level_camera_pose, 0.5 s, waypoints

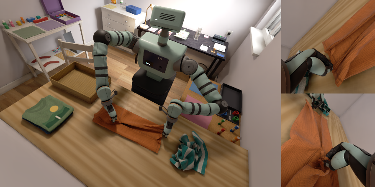R -83 762 434, 0 100 0, 51 0 -86, 0, tips 12 36 102, 17 46 104, 4 46 104. L 244 770 365, 4 98 17, 19 -17 97, 0, tips 13 -38 102, 17 -44 104, 4 -46 104. Base. Camera 794, 9 75 66, 99 -12 0
R479690359500600500551500414000t500500500i500500500m500500500 L561692341504598517519483597000t500500500i500500500m500500500 B500500500

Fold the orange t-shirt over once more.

R481688362500600500554500416000t502512495i500491496m500497499 L563690345505598517526483595000t501490496i499507497m500504498
